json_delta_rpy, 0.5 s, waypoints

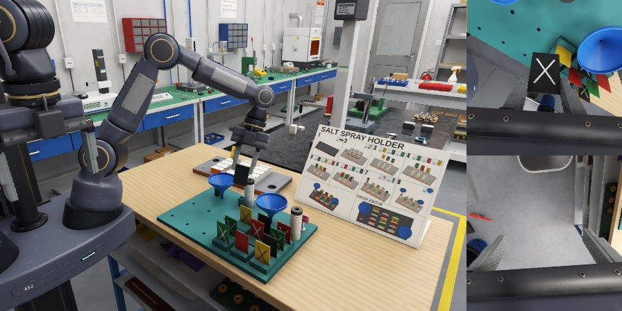R 376 -30 381, 0 0 -100, 0 100 0, 110. L 343 490 202, 1 -41 -91, 89 43 -18, 44. Base. Camera 869 -176 601, -60 70 -39, 76 65 0

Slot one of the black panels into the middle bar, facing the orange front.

{"right": {"position": {"x": 0.0, "y": -0.2, "z": 0.0}}, "left": {"position": {"x": -71.0, "y": 117.8, "z": 8.2}, "rotation": {"roll": 15.2, "pitch": 10.5, "yaw": 48.9}, "grip": 0.31}, "base": {"forward": -0.1, "left": 0.2, "turn_left": -0.1}}
